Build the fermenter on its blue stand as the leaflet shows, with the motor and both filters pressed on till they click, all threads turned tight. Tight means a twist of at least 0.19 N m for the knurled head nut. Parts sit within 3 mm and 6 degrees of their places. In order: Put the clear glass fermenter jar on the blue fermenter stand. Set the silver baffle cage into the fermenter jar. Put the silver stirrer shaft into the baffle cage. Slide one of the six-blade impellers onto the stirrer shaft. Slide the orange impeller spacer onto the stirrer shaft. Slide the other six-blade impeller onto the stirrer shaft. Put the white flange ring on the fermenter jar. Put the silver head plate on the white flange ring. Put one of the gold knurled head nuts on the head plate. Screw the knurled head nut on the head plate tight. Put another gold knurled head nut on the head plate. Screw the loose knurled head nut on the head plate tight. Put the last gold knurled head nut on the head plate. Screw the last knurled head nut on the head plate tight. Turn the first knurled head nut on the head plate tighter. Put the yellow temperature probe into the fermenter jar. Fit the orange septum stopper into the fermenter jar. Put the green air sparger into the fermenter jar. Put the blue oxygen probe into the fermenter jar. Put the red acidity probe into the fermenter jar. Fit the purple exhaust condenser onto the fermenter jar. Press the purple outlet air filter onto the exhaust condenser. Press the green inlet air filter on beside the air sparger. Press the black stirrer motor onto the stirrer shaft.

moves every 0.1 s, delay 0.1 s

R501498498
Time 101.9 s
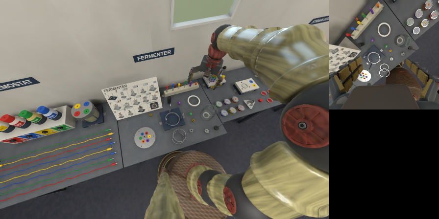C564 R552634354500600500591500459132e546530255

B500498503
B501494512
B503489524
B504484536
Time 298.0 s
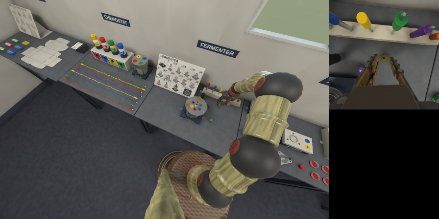C564 R624721372507599514596498473039e585575300

R501498499495467498500
R500497499495466498500
R500496499495466498500
R500496499496467499500
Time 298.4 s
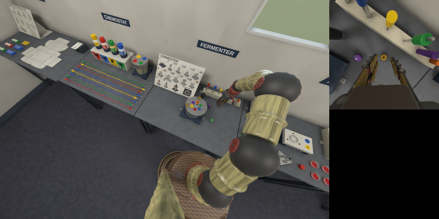C564 R624720371504600509597494522042e586576301

R500497499496467499500
R501497499496466500500
R500497499496466500500
R500497499496468500500
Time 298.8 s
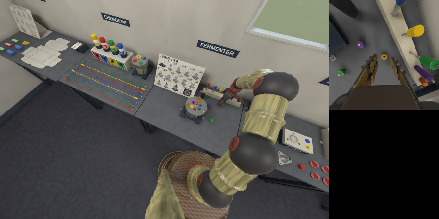C564 R624719372501600504575497566042e586577302

R500497500497470501500
R500497500498477501500
R500498499499488501500
hold
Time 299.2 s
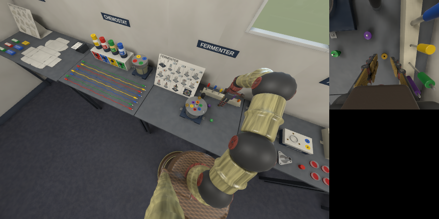C564 R624719372500600499544501590042e587579304

hold
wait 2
R501507499
R502515499
R501518499
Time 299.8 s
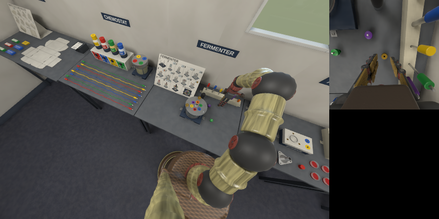C564 R624720372500600500544500590042e587580304

R500514499
R500512498501500499500
R500510498
R499506498
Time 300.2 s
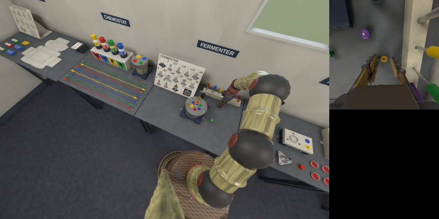C565 R625727372500600500544500590042e588584306

hold
hold
R500498500500500500475
hold
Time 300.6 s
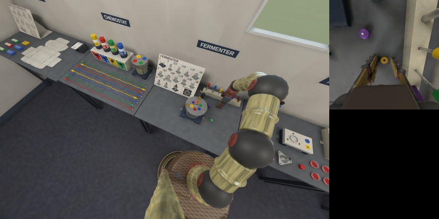C564 R624729372500600500544500590042e588585306

R500499499
hold
hold
hold
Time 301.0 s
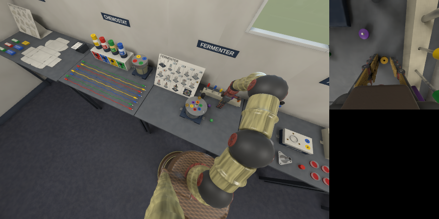C564 R624729372500600500544500590036e588585307

hold
hold
hold
hold
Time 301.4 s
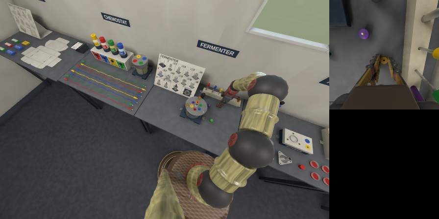C564 R624729372500600500544500590024e588585307

R500498499500500500490
hold
hold
hold
hold
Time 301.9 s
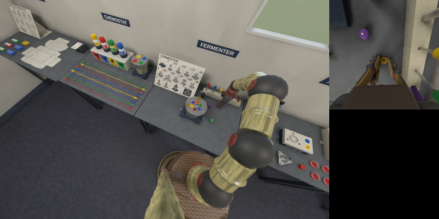C564 R624729372500600500544500590024e588585307

hold
hold
R498487498500499500500
R494475495500496500500
R484466488500488500500
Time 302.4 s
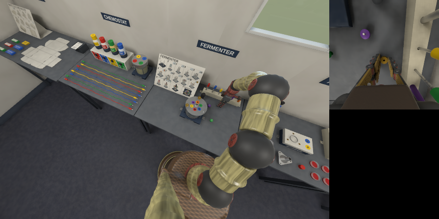C565 R623725371500600500541500591024e587581304

R474464481500479500500
R469463479500475500500
R468464478499474501500
R468465478499474501500
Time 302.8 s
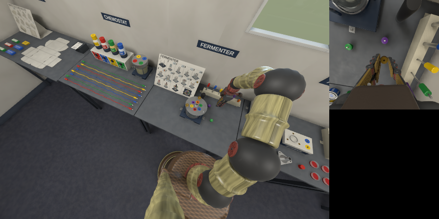C564 R612710363501600501509499600024e579566296

R468464478499474501500
R468464477499474501500
R468464477499473501500
R467466477499473501500
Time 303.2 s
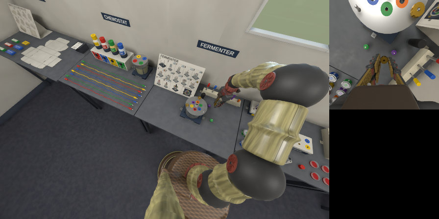C564 R600697355501600501476499597024e571556287

R465468476499472501500
R463474474499470501500
R461479472499468501500
R461484472499467501500
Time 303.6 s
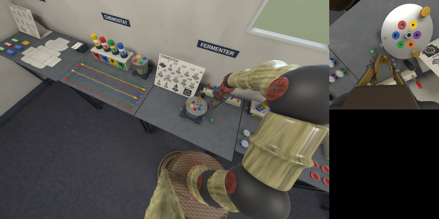C564 R584685346501600501438500578024e561545275

R463488474499469501500
R473496481499478501500
R485504489499487501500
R495509495
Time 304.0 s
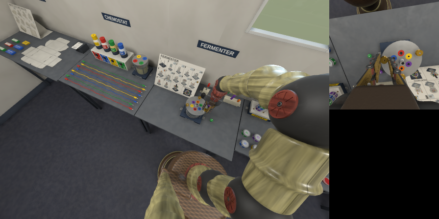C564 R571682338501600500413501550024e554539265

R499510498
R500506498
R500501498501500500500
hold
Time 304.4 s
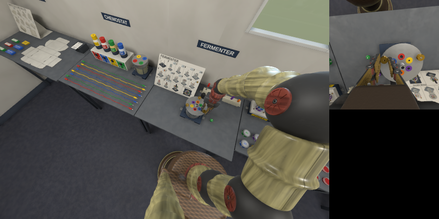C564 R570686336500600500412500547024e554540266

hold
hold
hold
hold
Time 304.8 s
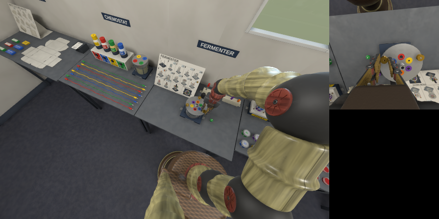C564 R570686337500600500412500547024e554540267

R501498499
hold
R501499499
hold
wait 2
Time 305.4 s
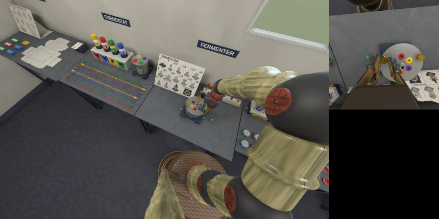C564 R570686337500600500412500547024e554541267

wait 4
R501498499
hold
R501498500
R502499501
R502500502
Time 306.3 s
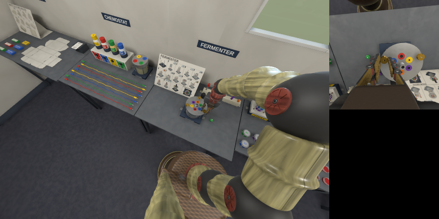C564 R571686337500600500412500547024e554541267

R502500502
R502500502
R502500501
R502500500
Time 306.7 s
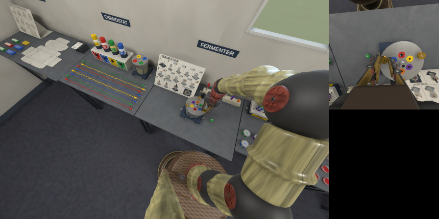C564 R571687338500600500412500547024e555541268

R501501499
R500503499
R500504499
R501503499
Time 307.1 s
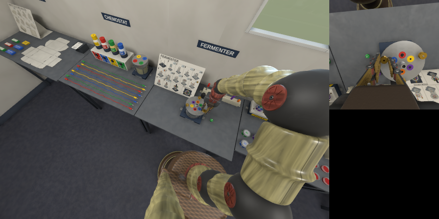C564 R571688339500600500412500547024e555542269

R501503498
R500503498
R500503498
R500502498
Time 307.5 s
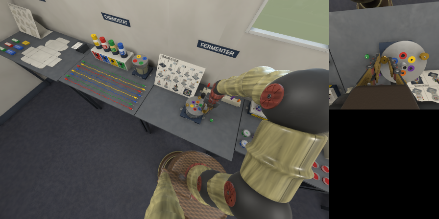C564 R571690339500600500412500547024e555543271

hold
hold
R500501498500523500500
R500501498500546500500
R500501498500556500500
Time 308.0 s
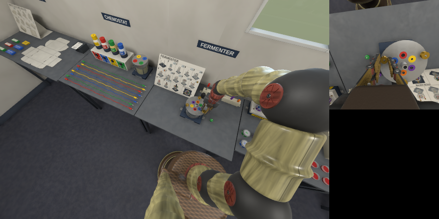C564 R572691339500600500418500558024e555543271

R500501499500557500500
R500501499500557500500
R500501499500557500500
R500501499500557500500
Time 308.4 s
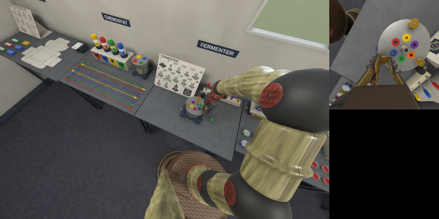C564 R572691339500600500486500599024e555543272

R499501500500557500500
R500501500500557500500
R500501500500557500500
R500501500501557500500
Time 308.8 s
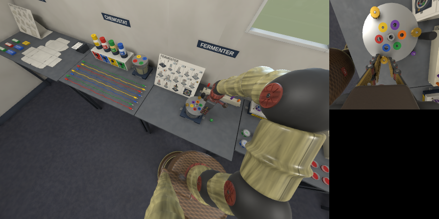C564 R572691339500600500564500577024e555543272

R500501500501557500500
R500501501501558500500
R500501501501558499500
R501501501501557499500
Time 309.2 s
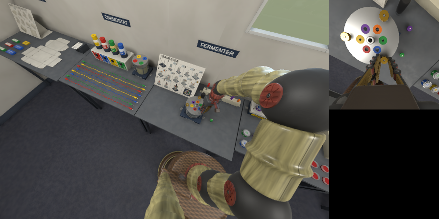C564 R572691339500600500600500505024e556543272

R501500501501557499500
R501500501501557500500
R501500501501557499500
R502500500501557499500
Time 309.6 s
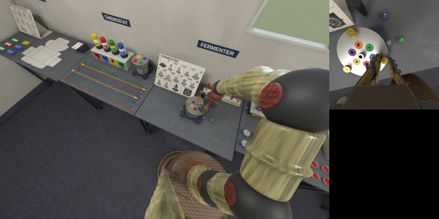C564 R572691339500600500571500429024e556543272

R502500500501557499500
R502500500501557499500
R502500500501557499500
R502500499501557499500
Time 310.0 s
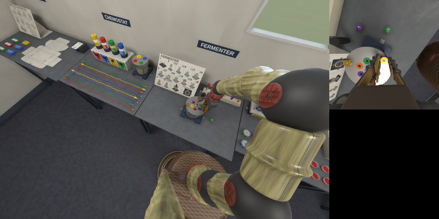C564 R572691339500600500496500400024e556543272

R502500499501557499500
R502500499501557499500
R502501499501558499510
R502501498500558499508
